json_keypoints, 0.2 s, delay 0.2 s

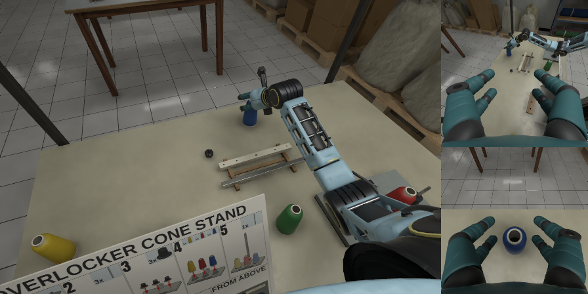R 662 -342 108, 75 0 -66, 0 -100 0, 61, tips 19 -39 131, 19 38 131, -19 39 131, -19 -39 131. L 409 182 438, 29 -82 -49, -95 -31 -3, 62, tips 19 39 131, 19 -39 131, -19 -39 131, -19 39 131. Base. Camera 125 -26 602, 59 -22 -78, -35 -94 0
{"right": {"points": [572.4, -342.4, 187.0, 662.5, -302.0, 107.7, 662.4, -383.0, 107.6], "thumb": [18.5, -38.7, 130.8], "index": [18.6, 38.5, 131.3], "middle": [-18.6, 38.7, 131.0], "ring": [-18.6, -38.9, 131.2]}, "left": {"points": [374.7, 280.6, 497.1, 370.0, 169.2, 436.7, 447.8, 194.6, 439.3], "thumb": [18.6, 38.8, 131.3], "index": [18.6, -39.3, 130.6], "middle": [-18.6, -39.3, 130.6], "ring": [-18.6, 39.3, 130.6]}, "base": [0.0, 0.0, 0.000]}

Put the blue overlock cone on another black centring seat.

{"right": {"points": [573.1, -342.6, 185.6, 663.4, -313.9, 106.5, 663.2, -371.8, 106.5], "thumb": [18.5, -26.2, 130.8], "index": [18.6, 26.5, 131.3], "middle": [-18.6, 26.4, 131.0], "ring": [-18.6, -26.5, 131.2]}, "left": {"points": [374.5, 280.6, 497.0, 369.7, 169.1, 436.7, 447.7, 194.6, 439.3], "thumb": [18.6, 38.9, 131.2], "index": [18.6, -40.0, 131.4], "middle": [-18.6, -40.0, 131.4], "ring": [-18.6, 40.0, 131.4]}}
